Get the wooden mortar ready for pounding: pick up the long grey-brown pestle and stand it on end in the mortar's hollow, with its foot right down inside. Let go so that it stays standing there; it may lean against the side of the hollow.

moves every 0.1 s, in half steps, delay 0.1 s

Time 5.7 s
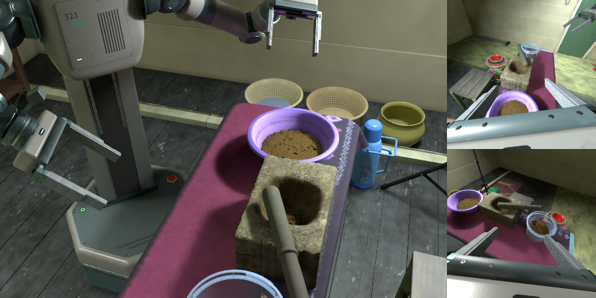C540 R435658417574568499498501400128e329670445 L543662551487555418402479501128e517688651

R498498500 L498498500
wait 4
Le503510487
Le506522470
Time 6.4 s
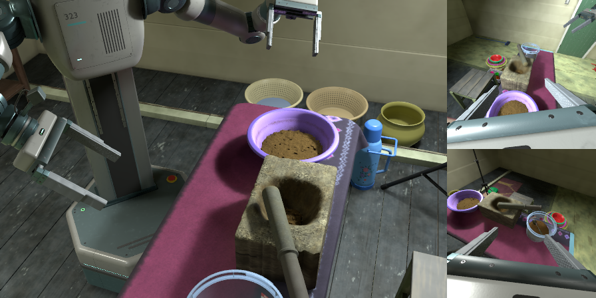C540 R435658417574568499498501400128e329670445 L543662551487555418402479501128e517688651

Le508532453
Le509534447
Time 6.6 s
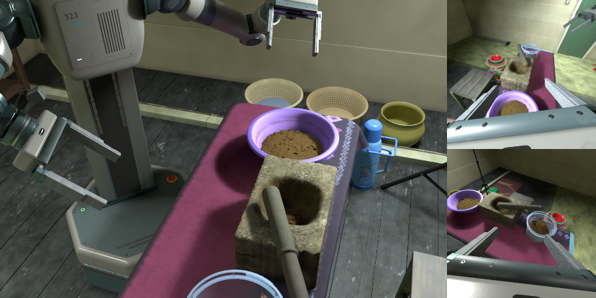C540 R435658417574568499498500400128e329670445 L543662551487555418402479501128e518689650

Le510534443
L497498503e510532441
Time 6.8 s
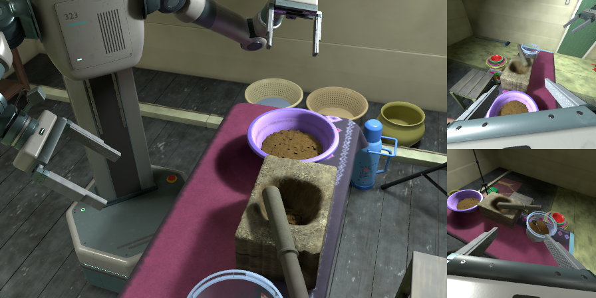C540 R435658417574568499498501400128e329669445 L543662551487555418402479501128e518692646

L496498501500500500460e511530438
L492500481502500500460e516528431
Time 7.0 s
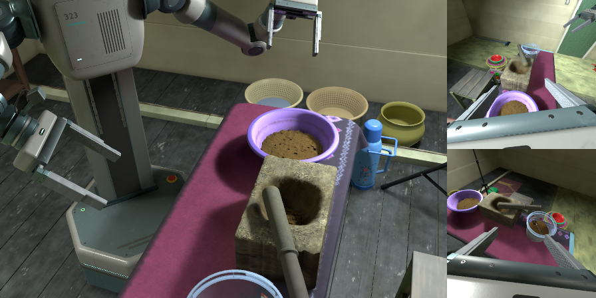C540 R435658417574568499498501400128e329669445 L543662551488555418402479501128e519695641

L486502456502500500460e520518440
L479506423505500497486e528502449
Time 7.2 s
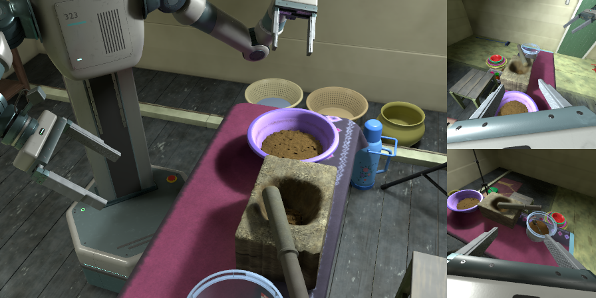C540 R435658417574568499498500400128e329669445 L542662550488555418402479500088e520697636

L473510395507498494500
L470514378512496491500
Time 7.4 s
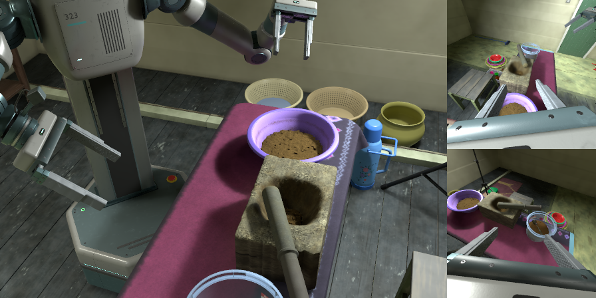C540 R435658417573568499498500400128e329670445 L541663541488557419402480500080e523697630

L467518368516496488500
L467520366519494486500
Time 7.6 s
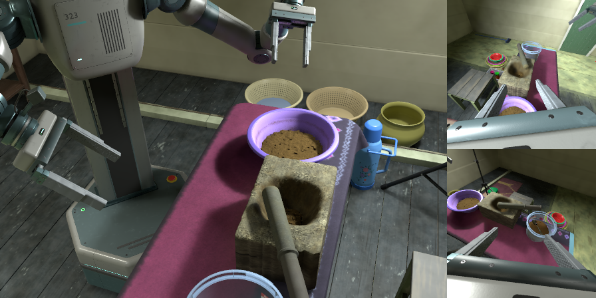C540 R435658417573568499498500400128e329669445 L538664531491561421402482498080e528694627

L465522368521494485500
L467522376521494485500
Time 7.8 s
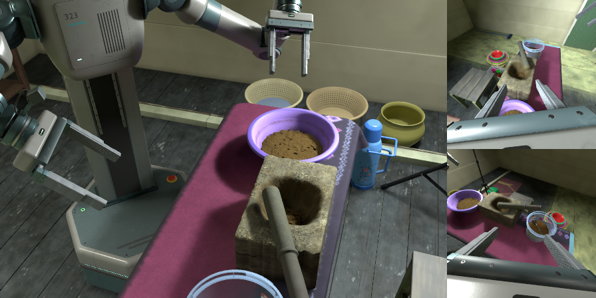C540 R435658417573568499498500400128e329669445 L537666522493565424401485496080e531691625

L469520386521494485500e579406422
L473520393519494486500e565424404
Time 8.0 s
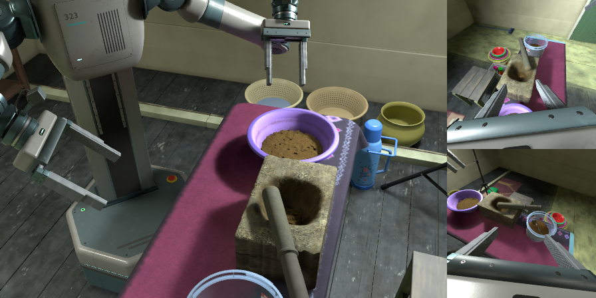C540 R435658417573568499498500400128e329669445 L534668512497570429401490494080e538683620

R497498503 L474520399520494488500e550446383
L475520401518496488500e536460372
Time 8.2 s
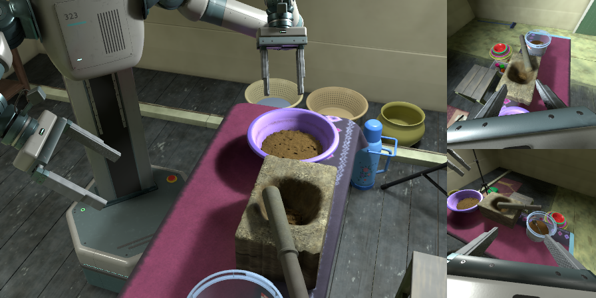C540 R435658417573568499498500400128e329669445 L532670503501574433401494492080e544676613

L474522397520496488500e521478352
L471524385522496487500
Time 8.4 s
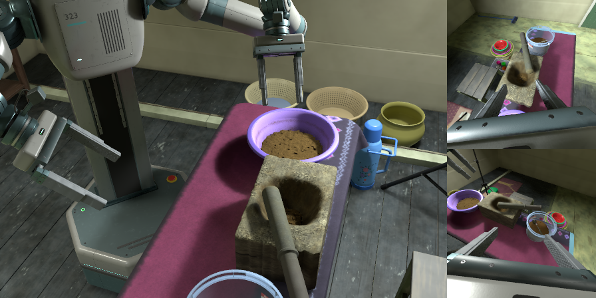C540 R435658417573568499498500400128e329670445 L530672496504578437401498490080e547673603

L469528376523494485500e495480317
L465528368525494482500e494456321
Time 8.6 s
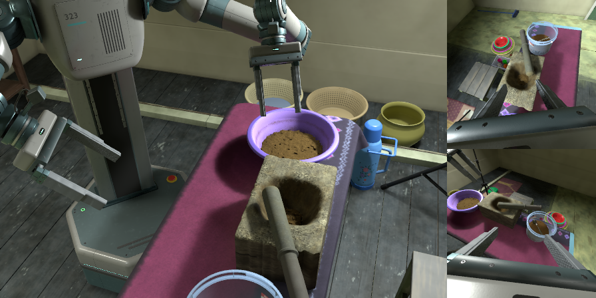C540 R435658417573568499498500400128e329670445 L528674486508581442401502489080e548671591

L465530368527494482500e493432334
L466530370527494482500e486418339
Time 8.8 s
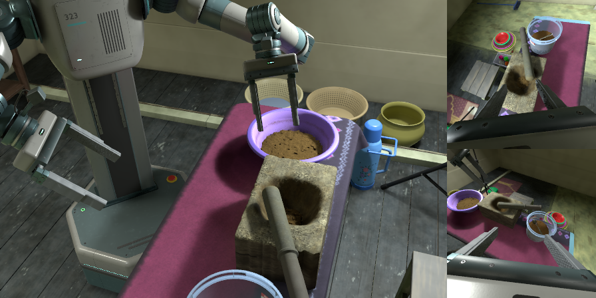C540 R435658417573568499498501400128e329670445 L525677473514586451401509487080e548666569

L468534372527492482500e475414344
L470536371529492482500e458420341
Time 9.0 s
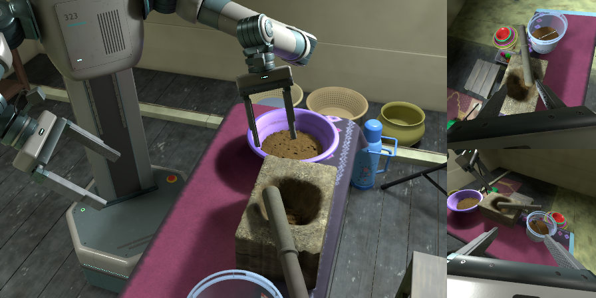C540 R435658417574568499498500400128e329670445 L523680465518588456402513487080e547663563

L472538371528492480500e441424341
L473540373530492479500e427422342
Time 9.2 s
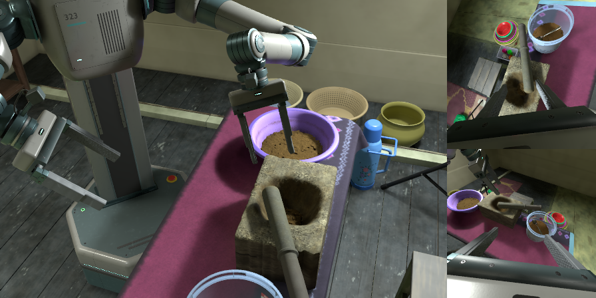C540 R435658417574568499498500400128e329670445 L521683454523590464403519486080e545656550

L473542375532492479500e406432340
L478544380536492478500
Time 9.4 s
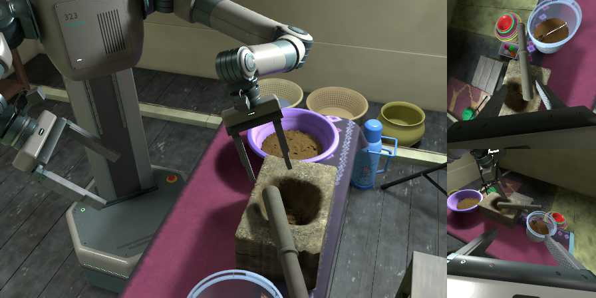C540 R435658417574568499498500400128e329669445 L519686444529592473405526486080e539650537

L482546389536492476500
L486546407536492476500
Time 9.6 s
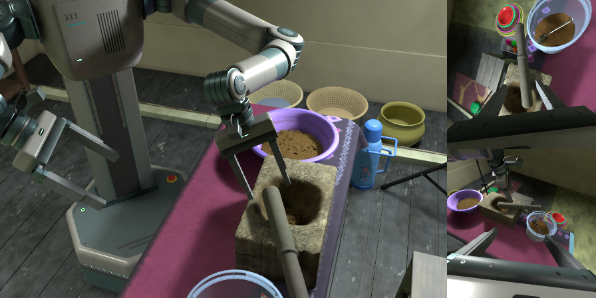C540 R435658417574568499498500400128e329670445 L517690434535592483407533486080e531645524

L492546424534492476500
L500548443531492481500
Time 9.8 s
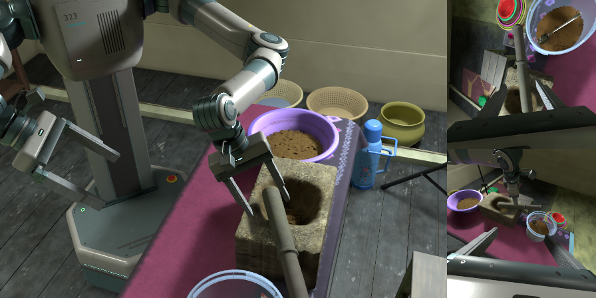C540 R435658417574568499498501400128e329670445 L516694426542591494410541488080e520642513

L508550459523494485500
L509540477514496491500
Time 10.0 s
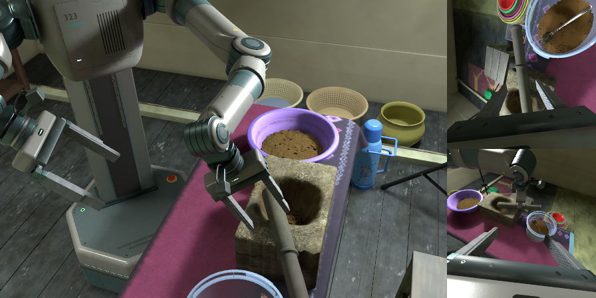C540 R435658417574568499498501400128e329670445 L516697421547588503412547490080e508641504

hold
hold
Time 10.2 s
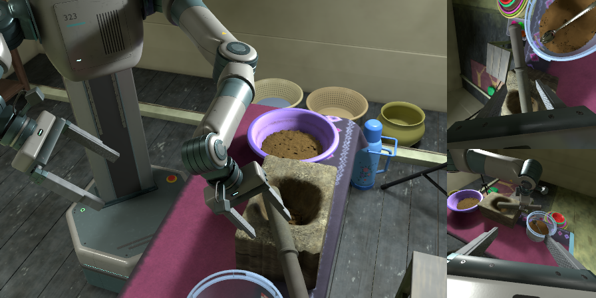C540 R435658417574568499498501400128e329670445 L517700419549587508414550491080e500641499

hold
hold
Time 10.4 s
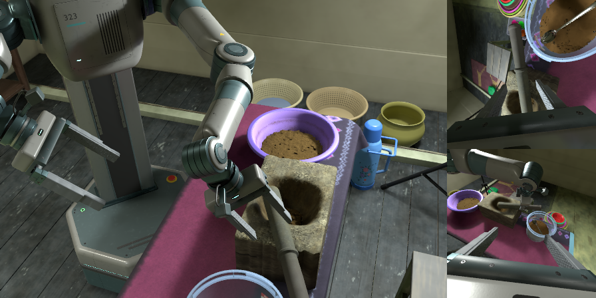C540 R435658417574568499498501400128e329670445 L517701419549587508414550491080e498641498

hold
L501500504500500500500
L503502503
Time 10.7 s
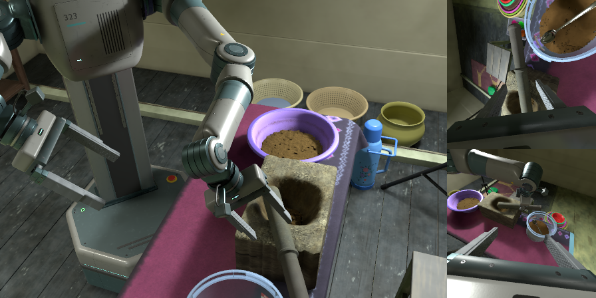C540 R435658417574568499498501400128e329670445 L517701419549587508414550491080e499641498

L511518502
L518536498
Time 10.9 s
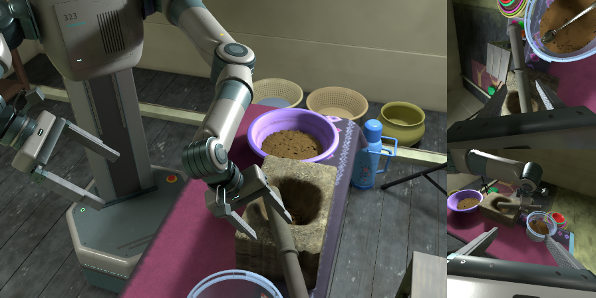C540 R435658417574568499498501400128e329670445 L517702419549587508414550491080e499641498

L528554498500502500500
L535562499
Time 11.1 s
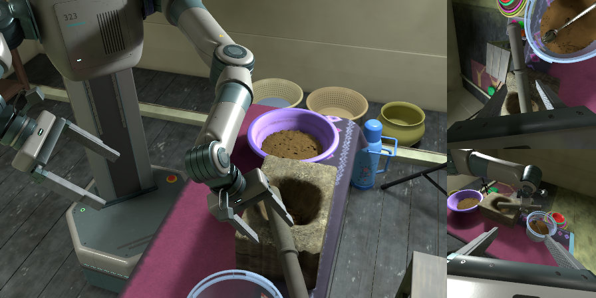C540 R435658417574568499498501400128e329670445 L520706418549587508414550491080e497643498

L537566502
L538564506
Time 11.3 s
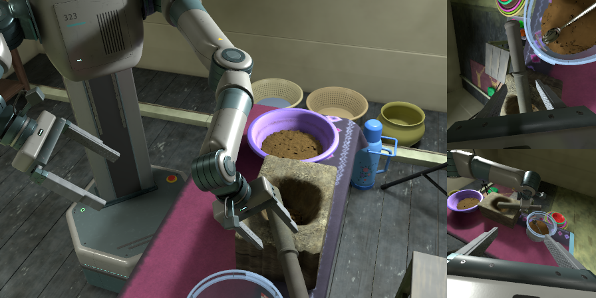C540 R435658417574568499498501400128e329670445 L522710418549587508414550492080e497644498

L533556509
L528544508
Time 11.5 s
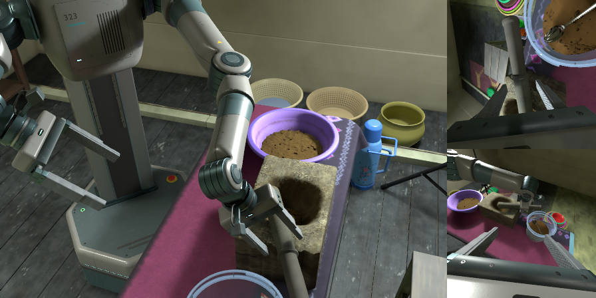C540 R435658417574568499498501400128e329670445 L525716418549587508414550492080e496647498

L518526506
hold
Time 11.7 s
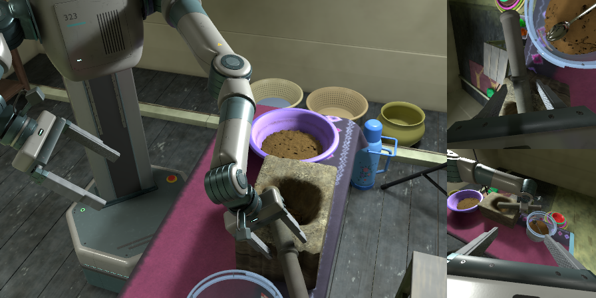C540 R435658417574568499498501400128e329670445 L527719419549587508414550492080e496649498

hold
hold
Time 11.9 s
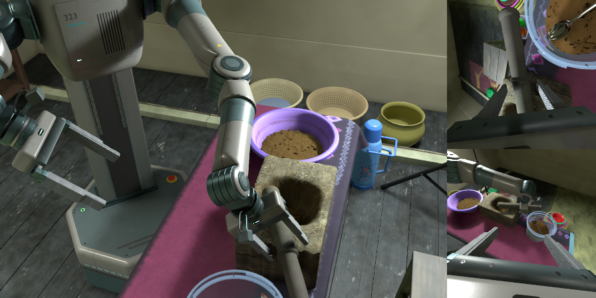C540 R435658417574568499498501400128e329670445 L528720419550587508414550492080e496650499

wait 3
L500496508
hold
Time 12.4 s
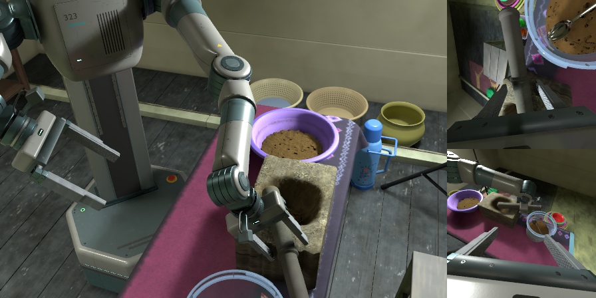C540 R435658417574568499498501400128e329670445 L528720419550587507414550492080e496650499

hold
hold
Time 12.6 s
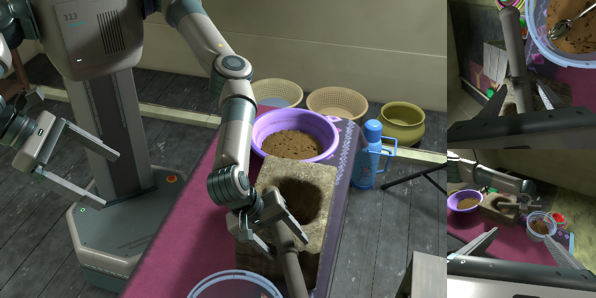C540 R435658417574568499498501400128e329670445 L528720419550586508414550492080e497650499

hold
L499498504500500500460
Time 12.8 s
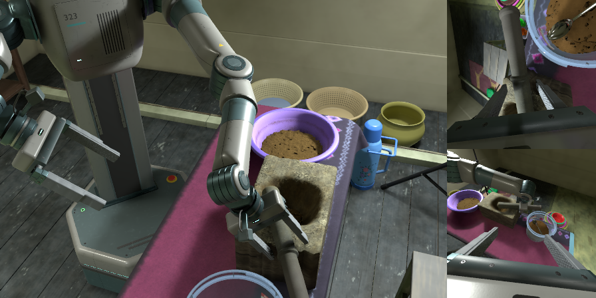C540 R435658417574568499498501400128e329670445 L528720419550587507414550492080e497650499

L499498504500500500460
L499498504500500500460
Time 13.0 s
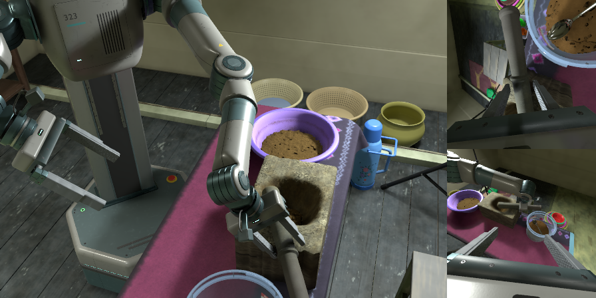C540 R435658417574568499498501400128e329670445 L528720419550587508414550492048e497650499

L501496504500500500490
L501496504500500500490
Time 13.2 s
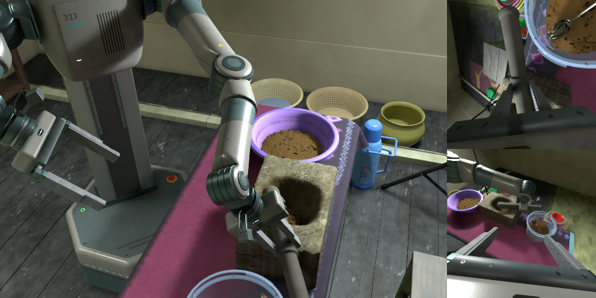C540 R435658417574568499498501400128e329670445 L528720419550586508414550492044e497650499

L501496504500500500490
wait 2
L501474504
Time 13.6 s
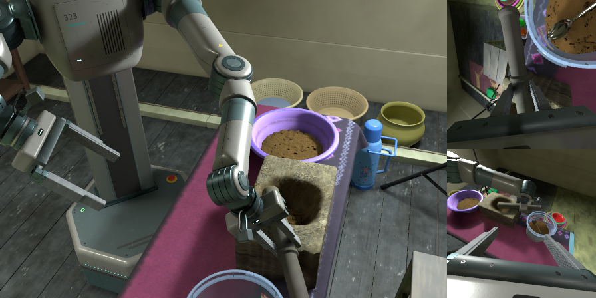C540 R435658417574568499498501400128e329670445 L528720419549587508414550492044e497650499

L501450504498502500500
L496420499489510504500
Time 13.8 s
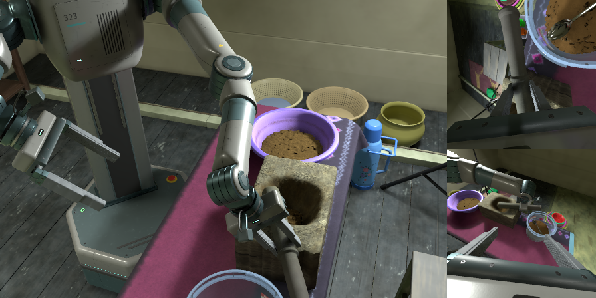C540 R435658417574568499498501400128e329670445 L528719419550587508414550492044e497650499

L487404497481516508500
L479396498472524512500
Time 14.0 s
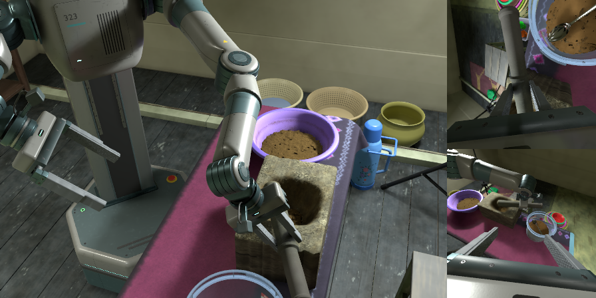C540 R435658417574568499498501400128e329670445 L527713419549587504413549493044e501647500

L473398500466526513500
L473404506464528512500e598490573
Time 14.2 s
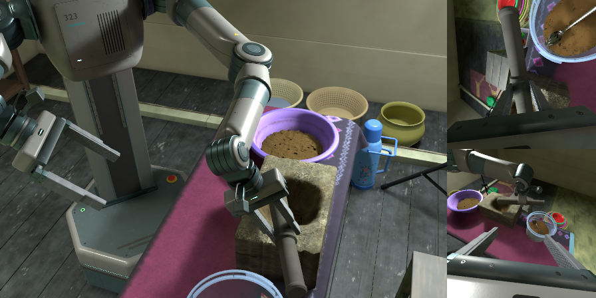C540 R435658417574568499498501400128e329670445 L526705418546589493411546495044e509644505

L473408508461528510500
L476412513461528508500
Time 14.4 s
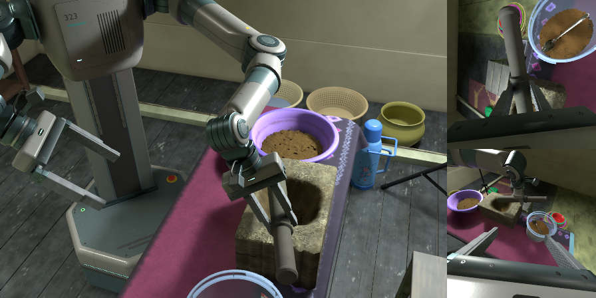C540 R435658417574568499498501400128e329670445 L523697418541588477409542498044e522643515

L479414517460526506500
L480420523460526505500
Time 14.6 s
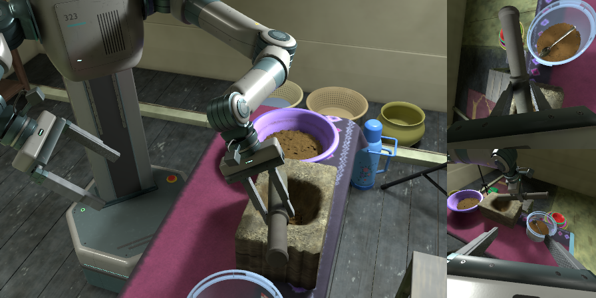C540 R435658417574568499498501400128e329670445 L522692419538587467408540500044e526643518

L482424529460526503500
L483432534459526501500
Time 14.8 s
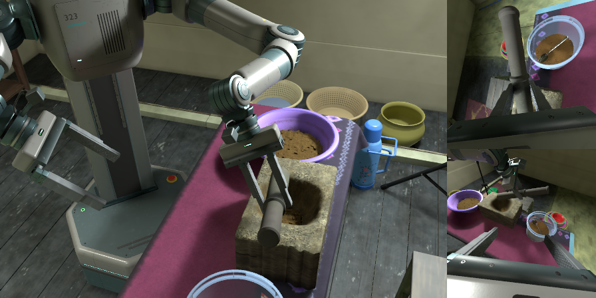C540 R435658417574568499498501400128e329670445 L520686420534583455408539502044e532643525

L486436538459526499500
L485444542458526497500
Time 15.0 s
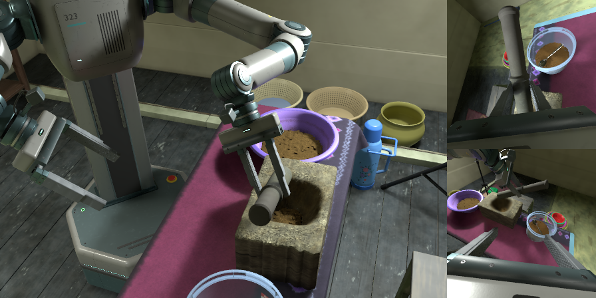C540 R435658417574568499498501400128e329670445 L519680423530577444408539504044e537644533

L483452545458524495500
L482460549457524491500
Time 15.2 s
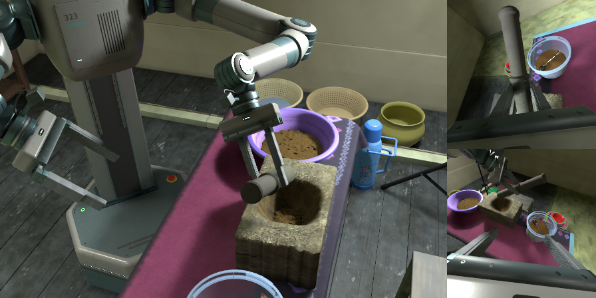C540 R435658417574568499498501400128e329670445 L518676426527569433409541506044e542646541

L481470553459524488500
L482478557460526486500
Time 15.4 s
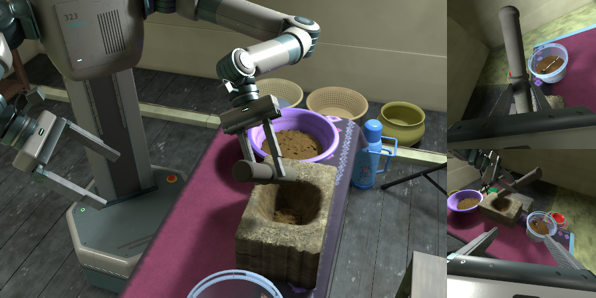C540 R435658417574568499498501400128e329670445 L517674430524560423410544506044e546648549

L480486558462524486500
L482494551469520488500
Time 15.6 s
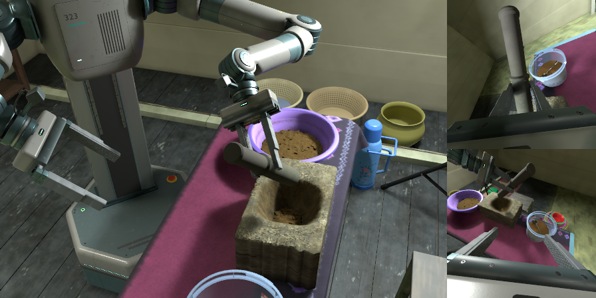C540 R435658417574568499498501400128e329670445 L515672434520550416413548508044e549652558

L486500540477516491500
L486500528484512491500
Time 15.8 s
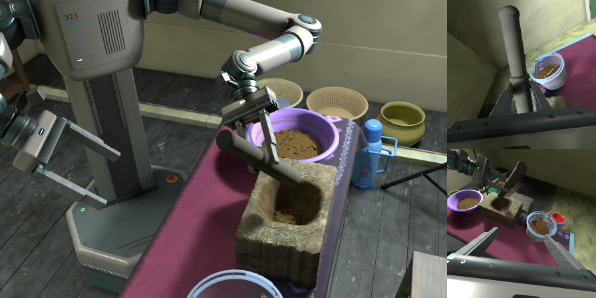C540 R435658417574568499498501400128e329670445 L514672438516541410415552508044e551655566

L479500519486512493500e489554533
L479500519486510493500e470598533
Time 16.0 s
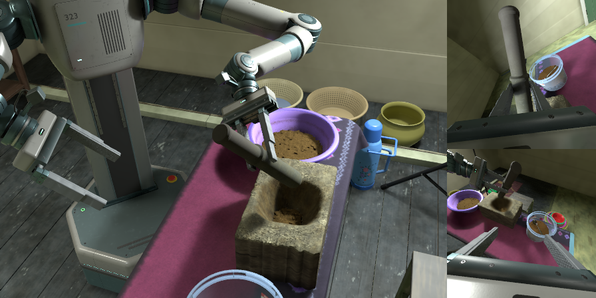C540 R435658417574568499498501400128e329670445 L513673440514537408416554509044e551657571

L487504523486508493500e454636541
L497508531484508491500e438652552
